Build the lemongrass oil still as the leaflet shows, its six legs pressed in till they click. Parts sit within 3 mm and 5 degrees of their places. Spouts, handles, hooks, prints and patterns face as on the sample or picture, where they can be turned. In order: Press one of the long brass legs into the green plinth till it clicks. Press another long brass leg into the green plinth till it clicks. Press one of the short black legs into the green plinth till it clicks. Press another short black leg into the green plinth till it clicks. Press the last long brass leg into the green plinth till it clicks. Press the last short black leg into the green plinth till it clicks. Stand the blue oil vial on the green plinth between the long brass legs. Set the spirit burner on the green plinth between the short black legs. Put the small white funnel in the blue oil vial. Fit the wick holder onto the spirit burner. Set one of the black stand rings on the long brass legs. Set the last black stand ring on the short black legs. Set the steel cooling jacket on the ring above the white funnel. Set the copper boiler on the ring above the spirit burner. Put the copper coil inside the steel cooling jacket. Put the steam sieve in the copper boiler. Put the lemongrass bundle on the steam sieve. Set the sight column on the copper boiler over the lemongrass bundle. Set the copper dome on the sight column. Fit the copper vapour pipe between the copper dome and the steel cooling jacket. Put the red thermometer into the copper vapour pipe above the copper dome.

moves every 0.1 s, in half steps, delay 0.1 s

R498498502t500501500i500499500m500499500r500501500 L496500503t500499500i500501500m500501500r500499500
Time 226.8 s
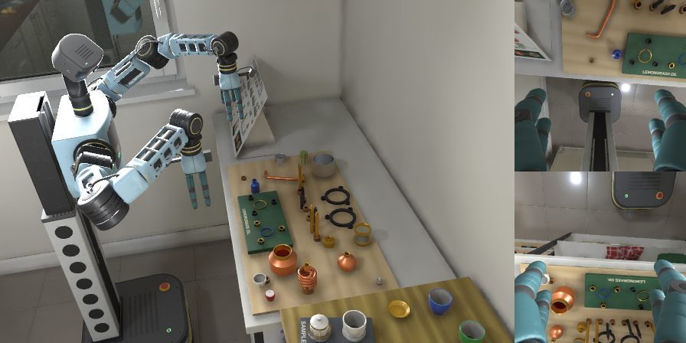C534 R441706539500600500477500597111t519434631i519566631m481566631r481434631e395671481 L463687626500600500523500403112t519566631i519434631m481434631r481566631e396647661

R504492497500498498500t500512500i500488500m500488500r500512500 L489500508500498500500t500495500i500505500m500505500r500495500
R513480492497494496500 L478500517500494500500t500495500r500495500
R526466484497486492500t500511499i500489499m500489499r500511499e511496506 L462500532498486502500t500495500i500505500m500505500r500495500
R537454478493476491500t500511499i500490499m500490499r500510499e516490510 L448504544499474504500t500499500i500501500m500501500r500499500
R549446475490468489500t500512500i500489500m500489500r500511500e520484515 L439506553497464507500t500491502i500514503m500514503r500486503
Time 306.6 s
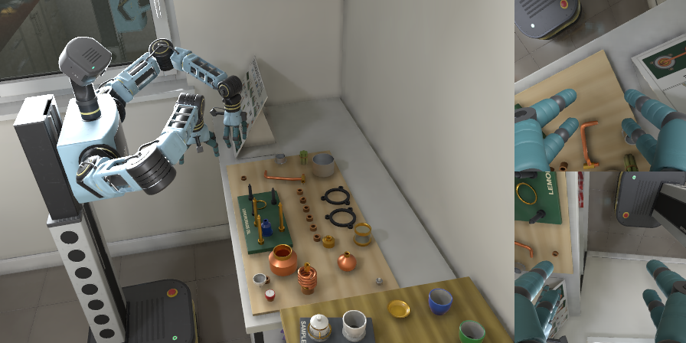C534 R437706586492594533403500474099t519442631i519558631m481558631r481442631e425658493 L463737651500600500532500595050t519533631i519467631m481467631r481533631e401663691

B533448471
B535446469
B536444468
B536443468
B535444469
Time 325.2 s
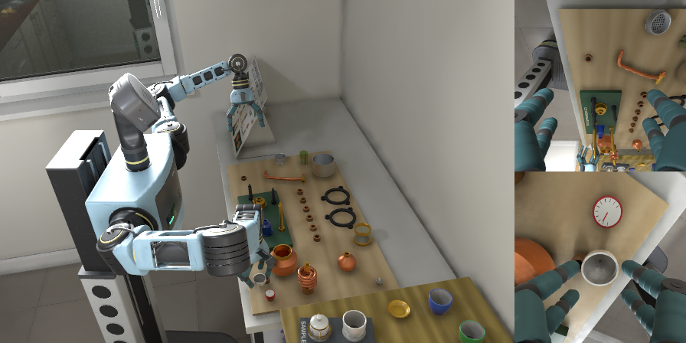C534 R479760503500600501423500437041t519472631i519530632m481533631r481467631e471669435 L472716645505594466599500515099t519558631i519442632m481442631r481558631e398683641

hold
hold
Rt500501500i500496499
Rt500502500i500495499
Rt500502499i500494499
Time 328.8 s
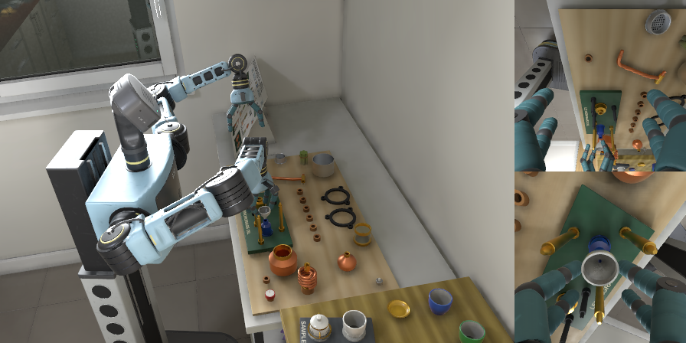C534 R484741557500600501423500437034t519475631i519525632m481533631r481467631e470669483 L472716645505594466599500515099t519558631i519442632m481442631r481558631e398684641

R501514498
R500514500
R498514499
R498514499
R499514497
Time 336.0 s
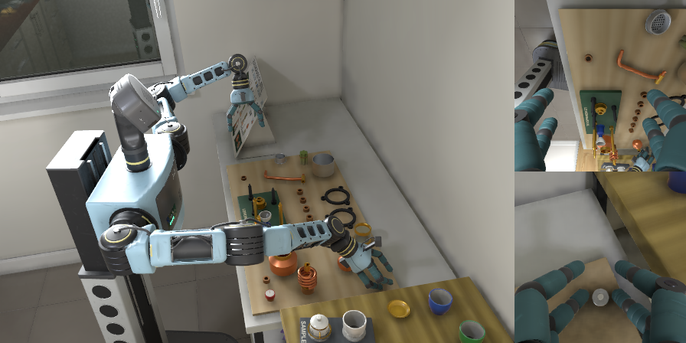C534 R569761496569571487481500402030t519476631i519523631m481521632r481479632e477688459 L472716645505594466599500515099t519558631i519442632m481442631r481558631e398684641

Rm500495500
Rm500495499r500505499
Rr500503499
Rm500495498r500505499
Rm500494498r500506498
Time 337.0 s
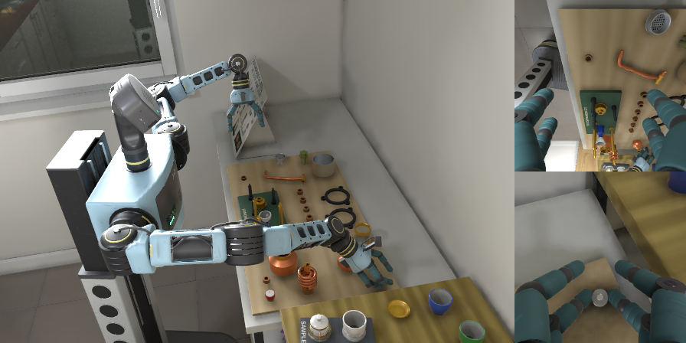C534 R569761496569571487481500402031t519476631i519523631m481515632r481484632e477688459 L472716645505594466599500515099t519558631i519442632m481442631r481558631e398684641

R480448516502494501500
R465432535502488501500
R445426555500478500500
R429424571500470500500
R417428582500462500500
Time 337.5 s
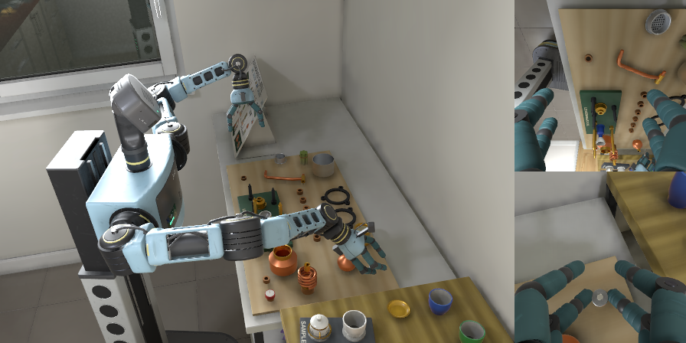C534 R563750503570571493489500401031t519476631i519523631m481515632r481484632e477680456 L472716645505594466599500515099t519558631i519442632m481442631r481558631e398684641

R413432589500460500500
R410440592500458500500
R407444593500458500500
R406450595500458500500
R406452597500458500500e490460511
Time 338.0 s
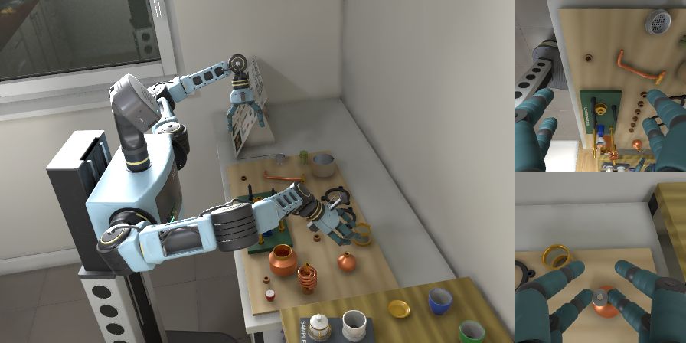C534 R546737521569571511516500401031t519476631i519523631m481515632r481484632e475669452 L472716645505594466599500515099t519558631i519442632m481442631r481558631e398684641

R403456598500458500500
R403460600499458502500
R403464600499458502500
R404468601502458501500
R403472600502458501500
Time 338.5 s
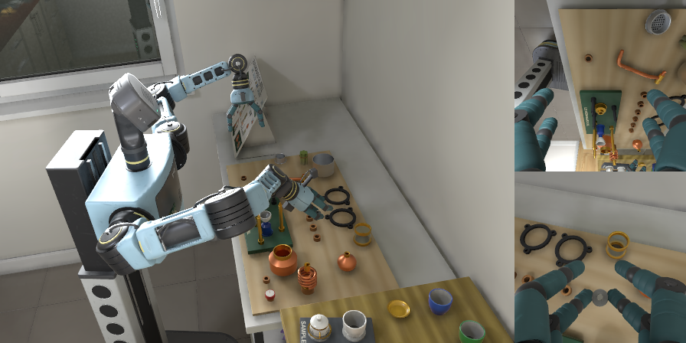C534 R528729541563571530543499410031t519476631i519523631m481515632r481484632e473662456 L472716645505594466599500515099t519558631i519442632m481442631r481558631e398684641

R403476600502458501500e495488540
R403480600500458500500e494490549
R402486602500458500500e494496555
R402494602500458500500e495504558
R402500602502458501500e495510559
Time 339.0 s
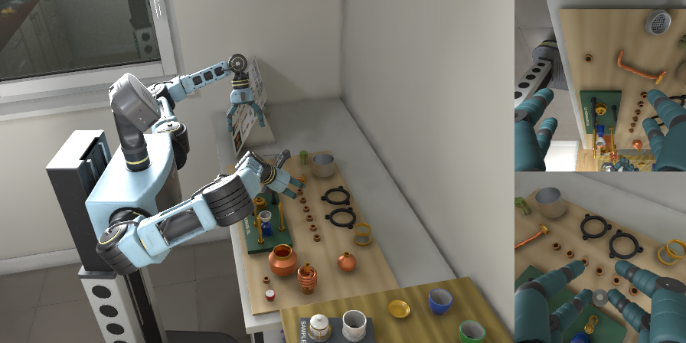C534 R508725562552571547567499426031t519476631i519523631m481515632r481484632e472660464 L472716645505594466599500515099t519558631i519442632m481442631r481558631e398684641

R404512601502458501500e495518564
R405524599502458501500e494524566
R411544592500458500500
R418564584500458500500e501562564
R435580567503462499500e509586547
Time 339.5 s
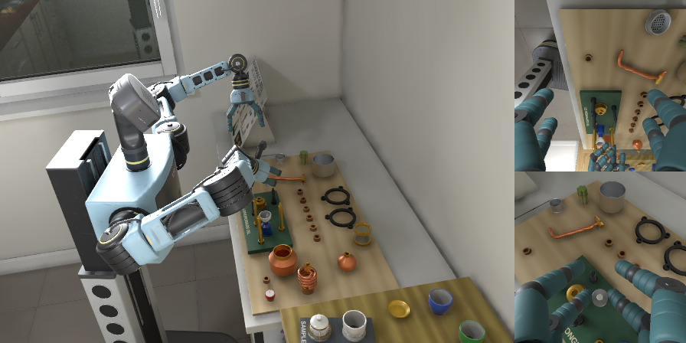C534 R491729581538572558584500445031t519476631i519523631m481515632r481484632e471663477 L472716645505594466599500515099t519558631i519442632m481442631r481558631e398684641

R452590549503468499500e513604530
R469580528502478501500e513602511
R483564513502486501500e510588501
R490540503e506562502
hold
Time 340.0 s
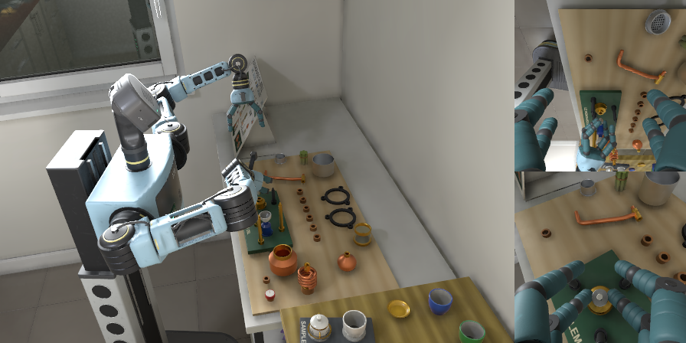C534 R482745591525571565593500464031t519476631i519523631m481515632r481484632e473681482 L472716645505594466599500515099t519558631i519442632m481442631r481558631e398684641

hold
hold
R499500497
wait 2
R501504498
R501510498499500502500
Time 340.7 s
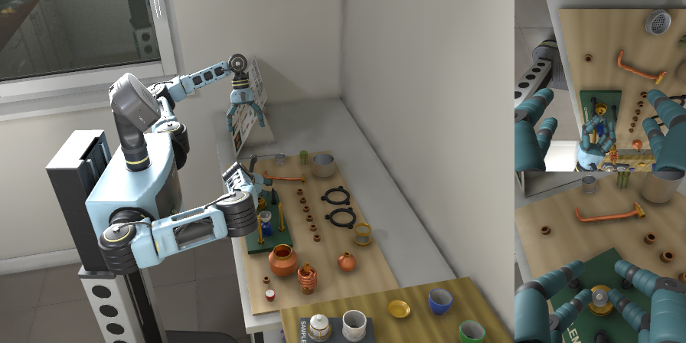C534 R482747591525571566593500464031t519476631i519523631m481515632r481484632e473685482 L472716645505594466599500515099t519558631i519442632m481442631r481558631e398684641

R500514500
R500516500e499524504
R498516499e499532502
R499516497e500534500
hold
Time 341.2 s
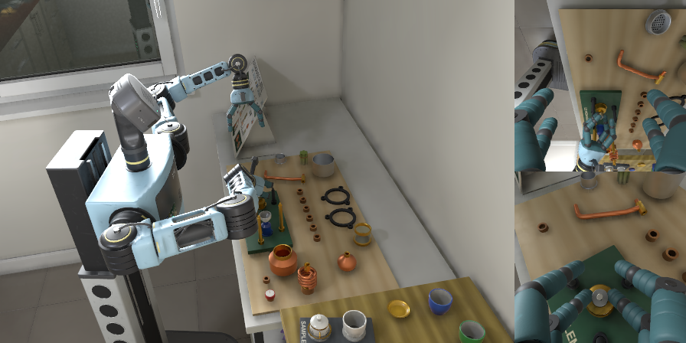C534 R482750592524572565593501465031t519476631i519523631m481515632r481484632e473688482 L472716645505594466599500515099t519558631i519442632m481442631r481558631e398684641

hold
hold
hold
Rm500503500r500497500
Rm500503499r500497499
hold
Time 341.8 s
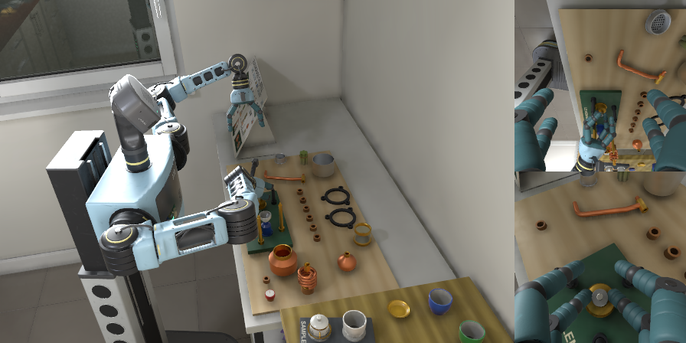C534 R482751591524572565593501464031t519476631i519523631m481517632r481483632e473690482 L472716645505594466599500515099t519558631i519442632m481442631r481558631e398684641

Rm500503500r500497500
Rm500505500r500496500
hold
hold
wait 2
R497484497 L510500491t500499500i500502500m500502500r500498500e506484502
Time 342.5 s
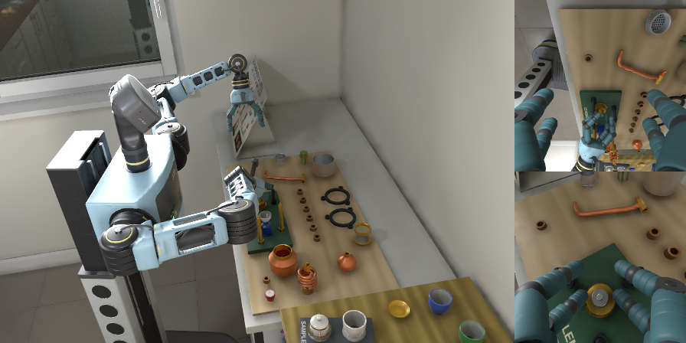C534 R482751591524572565593501464031t519476631i519523631m481522631r481478631e473690482 L472716645505594466599500515099t519558631i519442632m481442631r481558631e398684641

R497468497499502502500 L528502480502500501500t500493501i500510502m500510502r500490502e518474504
R498446489497510503500 L555508464504500499500t500498500i500503500m500503500r500497500
R497432478492522504500 L579518449508500501500t500492501i500511501m500512501r500488501
R496430467489532507500 L598528436512502502500t500499500i500501500m500501500r500499500
R496436461485540507500 L611540430515500501500t500493501i500510501m500510501r500490501
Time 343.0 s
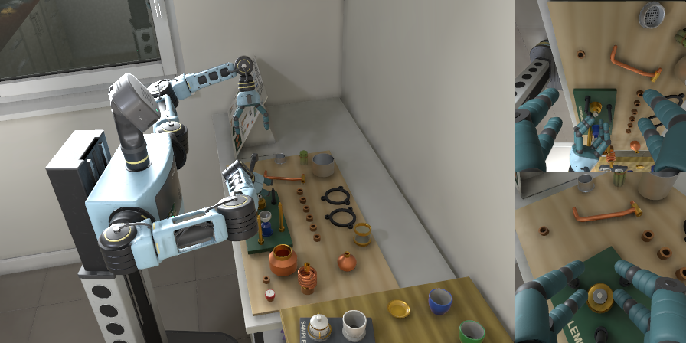C534 R482745590526573563592501460031t519476631i519523631m481523631r481478631e474686481 L479717641505595468599500515088t519553632i519449632m481448632r481552632e403681643

R495446458484546509500 L616548426515500501500t500504499i500494499m500494499r500506499
R496450456484548509500 L619554424515500501500i500493498
R495454454483548511500 L617558424515500501500
R495458452485548512500 L617562424517500499500m500496499r500504499
R496460450487548514500 L617564424517500499500
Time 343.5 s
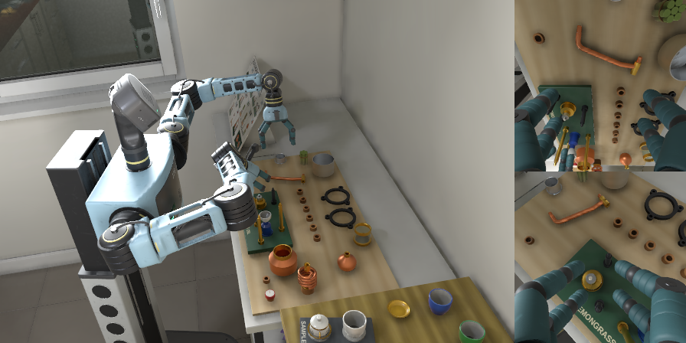C534 R482734582538580546576502435031t519476631i519523631m481523631r481478631e473678481 L502727628502597478599501514092t519554631i519446631m481447632r481553632e425684644

R497462448487550514500 L614566425517500499500
R497462448488550517500 L614568427517500499500e626532454
R497464448488550517500 L612572426517500499500
R497466448490550518500 L613574429517500499500
R497466446490548518500 L611574430517500499500
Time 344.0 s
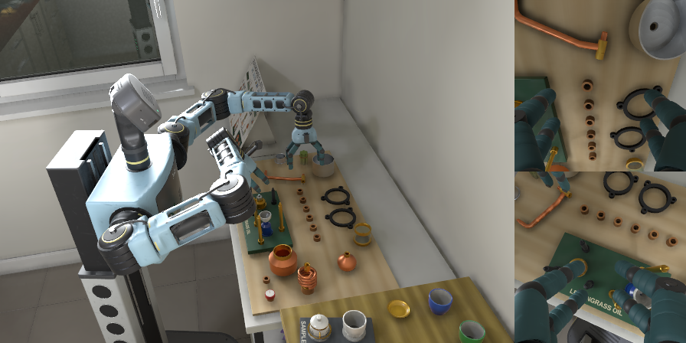C534 R482726572541588526550502414031t519476631i519523631m481523631r481478631e472672482 L525741613501599488599501514094t519555631i519445631m481445631r481555631e450690637

R500468445492548518500 L605574434517500499500
R500468445494548519500 L593570439515500499500
R498470444494550519500 L571558452513500498500
R498470444495550520500 L550544466
R498470444497548520500 L528526480
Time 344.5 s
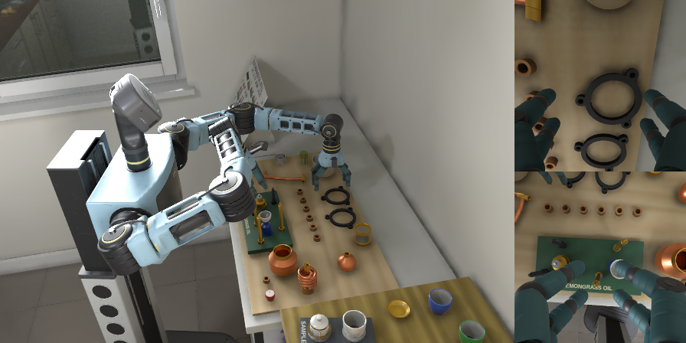C534 R482720561535593508519502402031t519476631i519523631m481523631r481478631e472670480 L545755601499600498599501513094t519555631i519445631m481445631r481555631e471696621

R498470444498548518500
R499472442500548519500
R499474441500548519500e506490464
R499476441502548520500e503480459
R499476441504548520500
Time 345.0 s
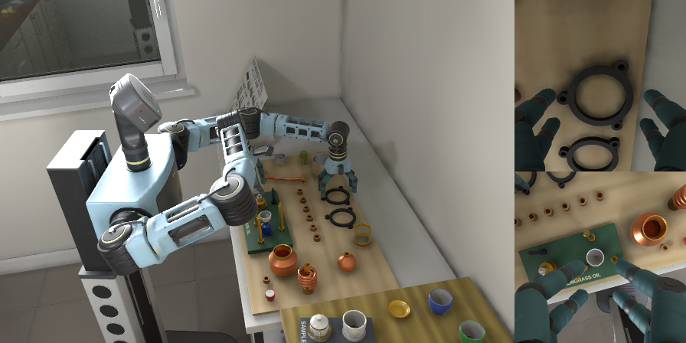C534 R482715549523597498485502401031t519476631i519523631m481523631r481478631e473668474 L549759599500600500599500513094t519555631i519445631m481445631r481555631e474698616

R499476441506548519500
R499476441506548519500
R500476439507548517500
R500478439509548518500
R500480437509548516500
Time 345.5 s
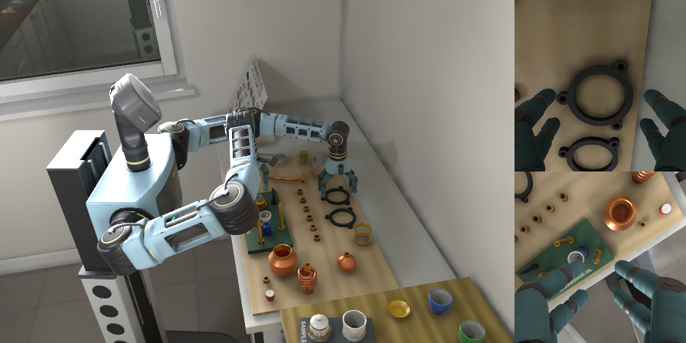C534 R482710538509600497454502411031t519476631i519523631m481523631r481478631e474666464 L549759599500600500599500514094t519555631i519445631m481445631r481555631e474698616

R498482438511548517500
R499482436511548517500
R499482436512548515500
R499484436513548513500
R499486436514548513500
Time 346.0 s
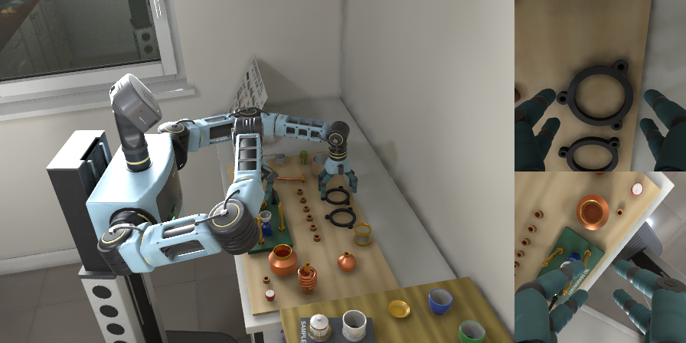C534 R482707526498600504427501432031t519476631i519523631m481523631r481478631e474667449 L549759599500600500599500514094t519555631i519445631m481445631r481555631e474698616

R499488436515548511500
R497488434515546511500
R497490434516546510500
R497494435518546508500
R497496434519548506500
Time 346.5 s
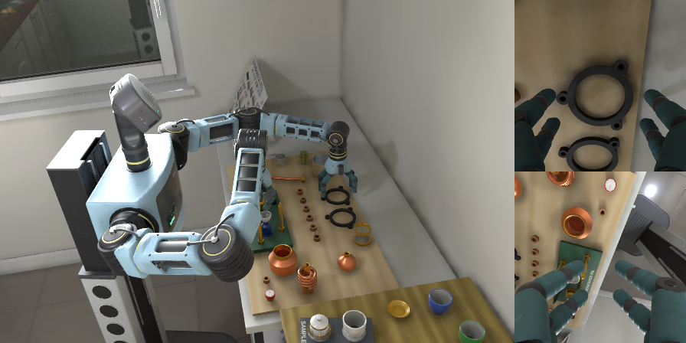C534 R482704513494598516409501459031t519476631i519523631m481523631r481478631e470670432 L549759599500600500599500514094t519555631i519445631m481445631r481555631e474698616

R497498435519548506500
R497502435517544506500
R496508437516540503500
R496510444512532502500 L498498499
R496512450508524501500
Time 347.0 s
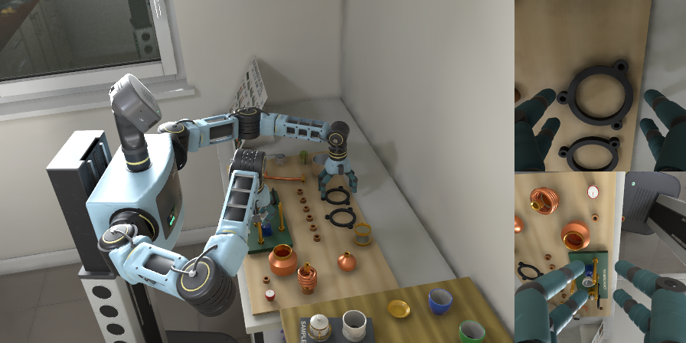C534 R482704501498595531401501490031t519476631i519523631m481523631r481478631e461675415 L549759599500600500599500514094t519555631i519445631m481445631r481555631e474698616

R496510467
hold
R498502493
hold
hold
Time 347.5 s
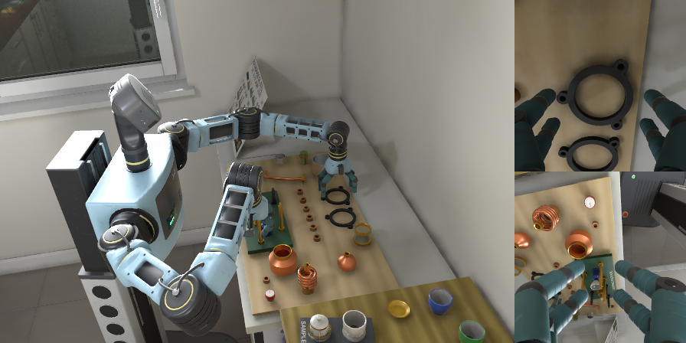C534 R482706495501594534400500500031t519476631i519523631m481523631r481478631e455677408 L549759599500600500599500514094t519555631i519445631m481445631r481555631e474698616

hold
L498508499
R498498499 L497520501
L497528501
L497528501
L498524499
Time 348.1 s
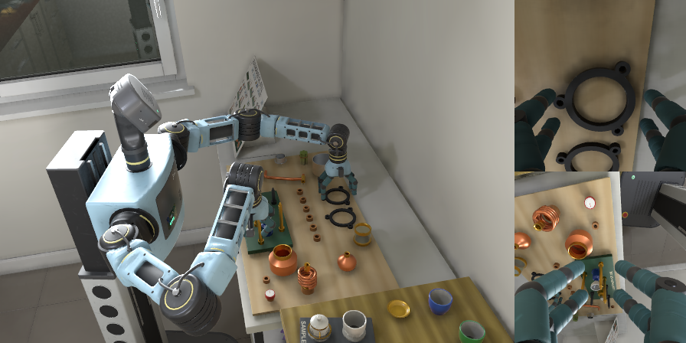C534 R482706495501594534400500500031t519476631i519523631m481523631r481478631e455677408 L549762599500600500599500514094t519555631i519445631m481445631r481555631e474698616

L498518499
hold
hold
hold
L496500499
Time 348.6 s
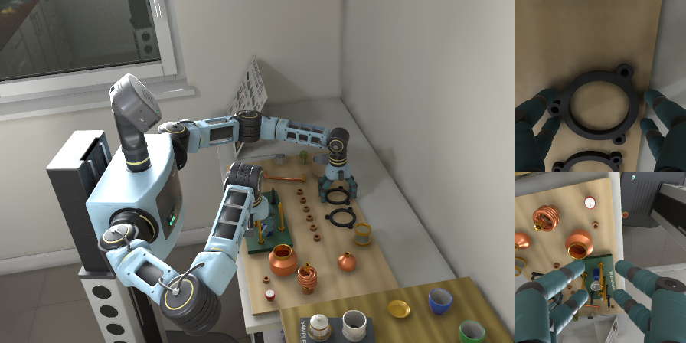C534 R482706495501594534400500500031t519476631i519523631m481523631r481478631e455677408 L549765599500600500599500514094t519555631i519445631m481445631r481555631e474700615

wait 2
Lt500494500i500507500m500505500r500495500
Lt500488500i500513500m500511500r500489500
Lt500488500i500512500m500511500r500489500
Lt500495500i500505500m500510500r500491500
Lt500502500i500500501m500504500r500496500
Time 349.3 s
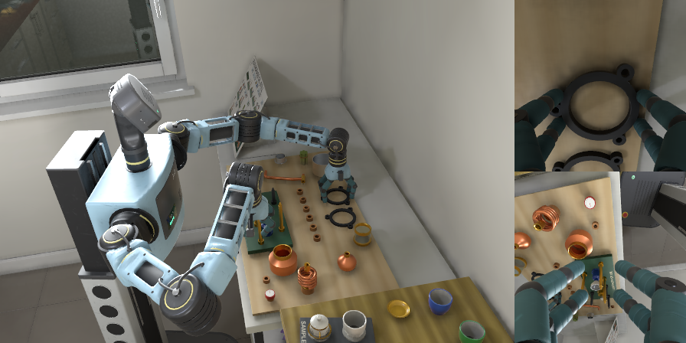C534 R482706495501594534400500500031t519476631i519523631m481523631r481478631e455677408 L549765599500600500599500514077t519546631i519453631m481453631r481546631e474700615

Lt500496500i500507500m500504500r500496500
Lt500489500i500517500m500514500r500486500
Lt500482499i500527498m500523499r500477499
L498496499t500482499i500528497m500525498r500475498
L496486499
L491472495502502501500
L474450483500510500500
L456434468500520500500t500483498i500528496m500526496r500474496
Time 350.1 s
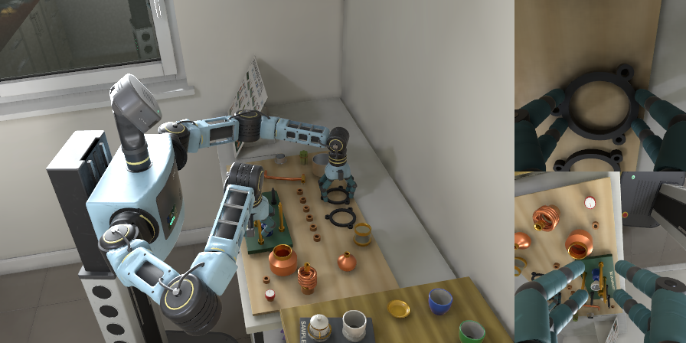C534 R482706495500594534400500500031t519476631i519523631m481523631r481478631e455677408 L549764599500600500599500513068t519541631i519457631m481457631r481542631e474699616

L434420452500530500500t500488499i500519498m500517498r500483498
L415412439500540500500t499491499i500514499m500512499r500488499
L403410431500546500500t499494500i500510500m500508500r500491500
L396412427499550502500t499495500i500507500m500505500r500494500
L395416424499552502500t499496500i500506500m500503500r500496500
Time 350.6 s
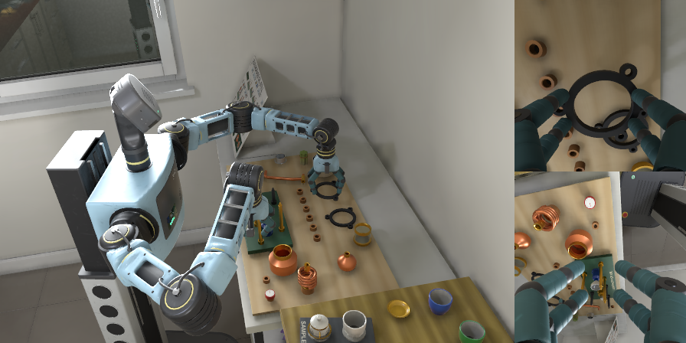C534 R482706495500594534400500500031t519476631i519523631m481523631r481478631e455677408 L537749590501600500600499493066t519541631i519459631m481459631r481541632e468695624

L391420423499552502500t499497500i500504500m500502500r500497500
L391424423501552503500t500498500i500503500m500501500r500498500
L388428420501552504500m500502500
L386434419501552504500t500502500i500497500m500499500r500502499
L384440418499552504500i500497500
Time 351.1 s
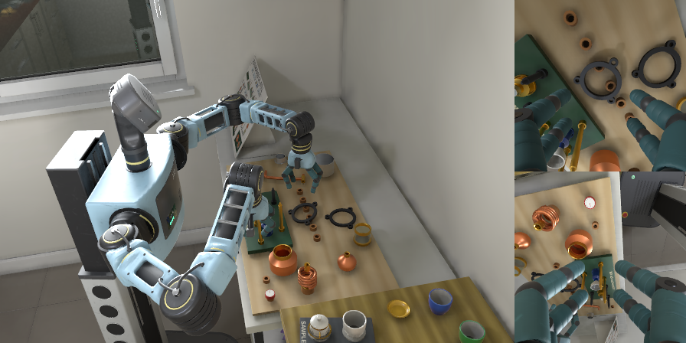C534 R482706495500594534400500500031t519476631i519523631m481523631r481478631e455677408 L516733575501600501591499459062t519539631i519461631m481460631r481539632e463690629

L403456431499542502500t500502500
L437474455499528502500r500501500e508488494
Re504510501 L467488478
hold
hold
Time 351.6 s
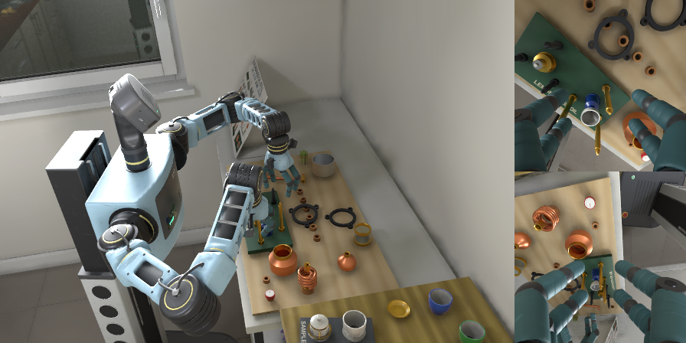C534 R482706495501594534400500500031t519476631i519523631m481523631r481478631e455677408 L500725563501600500578500437066t519541631i519459631m481459631r481541631e464688628

hold
hold
L505500504500496500500t500504500i500496500m500496500r500503500
L514504509501490498500t500514500i500486500m500486500r500513500
L522510516501478498500i500487500r500513500
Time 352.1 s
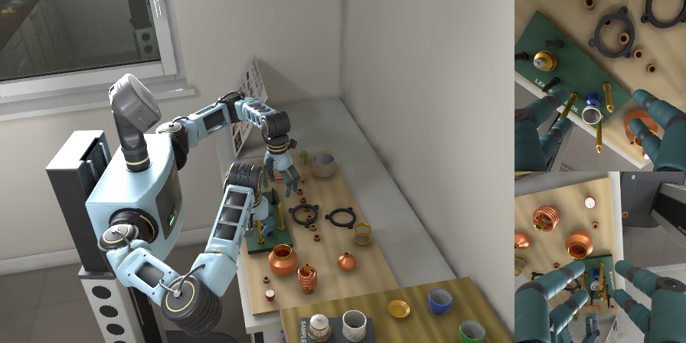C534 R482706495501594534400500500031t519476631i519523631m481523631r481478631e455678409 L500725563500600500578500437071t519544631i519457631m481457631r481543631e464688628

L526516517501470496500
L528522518502460494500
L528528518502456494500
L528532518502452494500
L526534517502450494500
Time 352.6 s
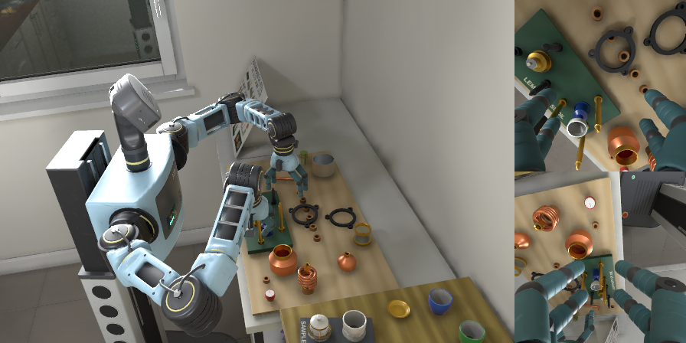C534 R482706495501594534400500500031t519476631i519523631m481523631r481478631e455678409 L506729566502600501590499457093t519555631i519445631m481445631r481555631e464689629

L524536517502450494500
L522538516503450492500
L523540514503450492500
L521540513504450495500
L521540513504450495500
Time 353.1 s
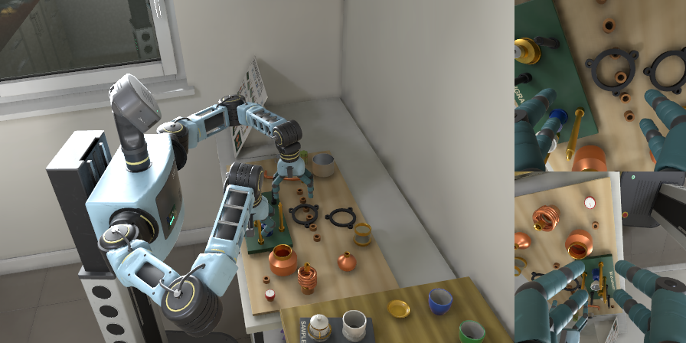C534 R482706495501594534400500500031t519476631i519523631m481523631r481478631e455678409 L511737570505600504599495491094t519555631i519445631m481445631r481555631e463691629

L521540513504452495500
L519542513506452496500
L517542512506450496500
L518542510506450496500
L518542510506450496500
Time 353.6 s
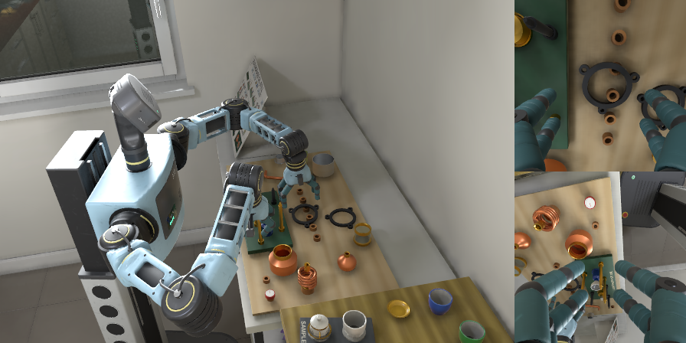C534 R482706495501594534400500500031t519476631i519523631m481523631r481478631e455678409 L515746573505599509597493525094t519555631i519445631m481445631r481555631e464694627

L516542510505454498500
L513538506505458498500
L509534505503466497500
L507528504503476499500
L503518503501486498500
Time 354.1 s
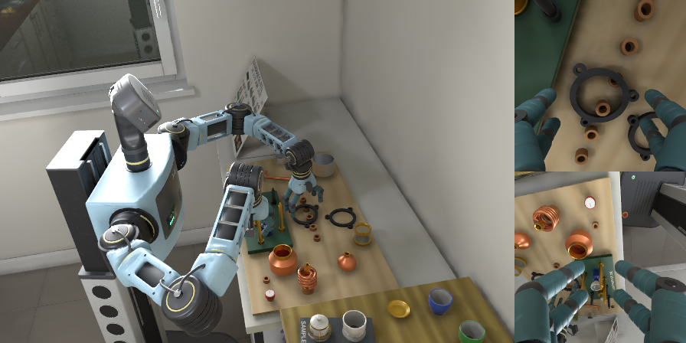C534 R482706495501594534400500500031t519476631i519523631m481523631r481478631e455678409 L518754574504599514585490552094t519555631i519445631m481445631r481555631e466697625

hold
hold
hold
hold
L498506499
L498514499502500501500
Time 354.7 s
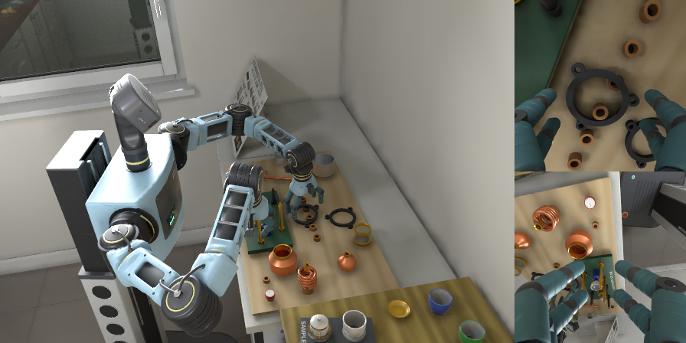C534 R482706495501594534400500500031t519476631i519523631m481523631r481478631e455678409 L519755575503599514583489555094t519555631i519445631m481445631r481555631e467698625

L500524500
L500530500e504504495
L498530499
L498524499
L498520499
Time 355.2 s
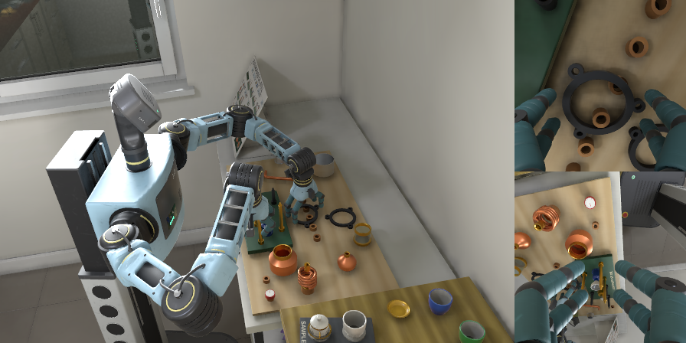C534 R482706495501594534400500500031t519476631i519523631m481523631r481478631e455678409 L519761575503599515583489555094t519555631i519445631m481445631r481555631e467699624

L498516499
hold
hold
hold
Lt500494500i500505500m500505500r500494500
Lt500488500i500511500m500511500r500488500
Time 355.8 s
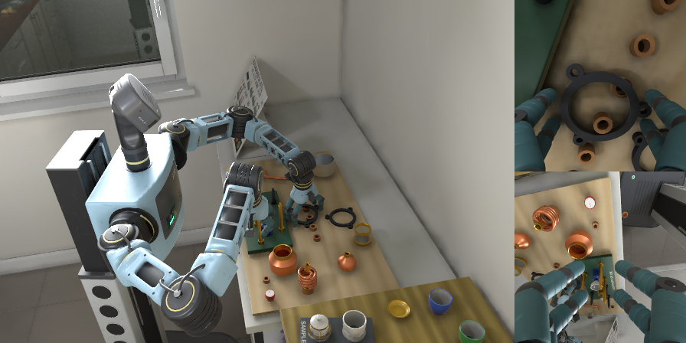C534 R482706495501594534400500500031t519476631i519523631m481523631r481478631e455678409 L519763575503599515583489555093t519555631i519445631m481445631r481555631e467700624

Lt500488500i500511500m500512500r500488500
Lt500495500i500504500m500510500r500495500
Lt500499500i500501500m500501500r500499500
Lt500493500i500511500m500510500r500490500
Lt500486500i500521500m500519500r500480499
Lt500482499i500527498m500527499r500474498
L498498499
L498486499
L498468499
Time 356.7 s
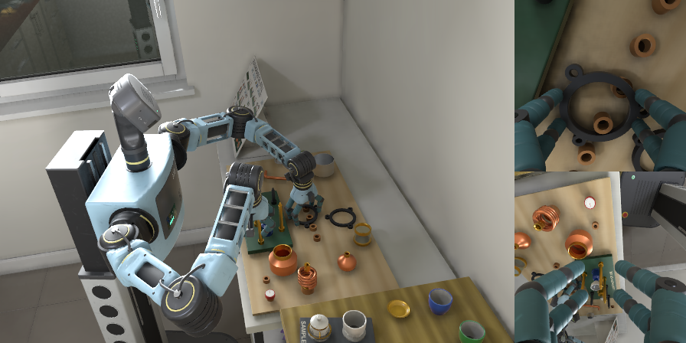C534 R482706495501594534400500500031t519476631i519523631m481523631r481478631e455678409 L519763575503599515583489555075t519544631i519453631m481453631r481544631e467700624

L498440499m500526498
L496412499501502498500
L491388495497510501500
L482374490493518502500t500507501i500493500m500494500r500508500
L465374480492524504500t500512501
